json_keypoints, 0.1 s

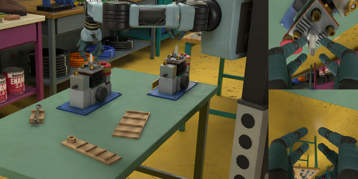R 547 -246 220, 16 -25 -96, 84 54 0, 19, tips 19 -18 131, 19 17 131, -19 17 131, -19 -17 131. L 543 321 201, 25 -13 -96, 45 89 0, 26, tips 19 21 131, 19 -21 131, -19 -21 131, -19 21 131. Base. Camera -837 1414 648, 67 -67 -32, -69 -72 3
{"right": {"points": [528.6, -216.3, 334.5, 531.2, -256.8, 220.0, 563.8, -236.0, 219.9], "thumb": [18.6, -17.8, 131.0], "index": [18.6, 17.1, 131.0], "middle": [-18.6, 17.3, 130.7], "ring": [-18.6, -16.9, 131.3]}, "left": {"points": [512.2, 336.5, 315.7, 553.0, 341.4, 200.6, 532.2, 300.5, 200.7], "thumb": [18.9, 20.9, 131.3], "index": [18.6, -21.1, 130.8], "middle": [-18.6, -20.7, 131.0], "ring": [-18.6, 20.6, 131.1]}, "base": [0.0, 0.0, 0.000]}

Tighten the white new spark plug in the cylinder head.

{"right": {"points": [528.7, -216.5, 334.4, 531.4, -257.0, 219.8, 563.8, -236.3, 219.8], "index": [18.6, 16.6, 131.0], "middle": [-18.6, 17.4, 130.7], "ring": [-18.6, -17.1, 131.3]}, "left": {"points": [510.1, 324.5, 315.8, 539.2, 353.9, 200.8, 548.4, 308.9, 200.8], "index": [18.6, -21.5, 130.2], "middle": [-18.6, -20.4, 131.2], "ring": [-18.6, 20.8, 131.1]}, "base": [-0.1, 0.0, 0.000]}
